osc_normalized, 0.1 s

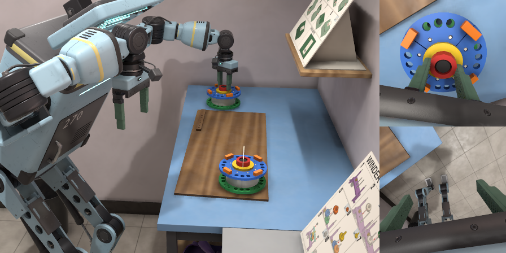R 410 -177 313, 0 0 -100, 0 -100 0, 110. L 331 724 86, 1 0 -100, -93 37 -1, 40. Base. Camera 1046 -1215 841, -38 83 -42, 91 41 0

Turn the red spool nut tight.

[0.000, 0.000, 0.000, 0.000, 0.000, 0.000, -1.00, 0.000, 0.000, 0.000, 0.000, 0.000, -0.035, 0.50, 0.000, 0.000, 0.000]
